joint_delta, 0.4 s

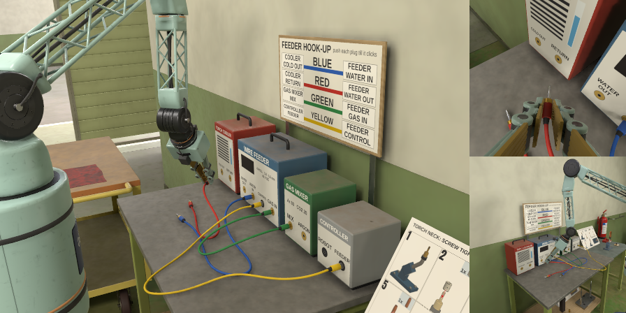R joints -35 58 128 -8 -42 1, 641 466 123, 43 41 -80, 68 -74 -2, 16. Torso joints 350. Camera 117 -1075 726, 37 88 -31, 92 -40 -5

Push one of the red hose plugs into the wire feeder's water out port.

R447504487769515518484
